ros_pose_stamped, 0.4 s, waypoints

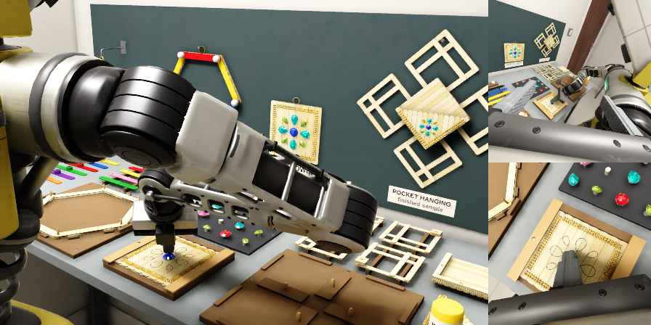R 324 -70 840, 46 24 -86, 46 -89 0, 0. L 207 249 1233, 30 -93 -22, -94 -33 12, 110. Base. Camera -388 -503 1288, 88 35 -32, 37 -93 2
right_pose: {position: {x: 0.3235, y: -0.0703, z: 0.8400}, orientation: {x: -0.936, y: -0.229, z: -0.260, w: 0.065}}
right_gripper: {position: 0.0000}
left_pose: {position: {x: 0.2073, y: 0.2494, z: 1.2334}, orientation: {x: 0.657, y: -0.420, z: 0.482, w: 0.400}}
left_gripper: {position: 0.1100}
base: {forward: 0.0000, left: 0.0000, turn_left: 0.000}

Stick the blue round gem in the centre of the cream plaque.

right_pose: {position: {x: 0.3328, y: -0.0666, z: 0.8500}, orientation: {x: -0.937, y: -0.232, z: -0.254, w: 0.063}}
right_gripper: {position: 0.0300}
left_pose: {position: {x: 0.2079, y: 0.2501, z: 1.2344}, orientation: {x: 0.657, y: -0.420, z: 0.482, w: 0.400}}
base: {forward: -0.0004, left: 0.0001, turn_left: 0.000}
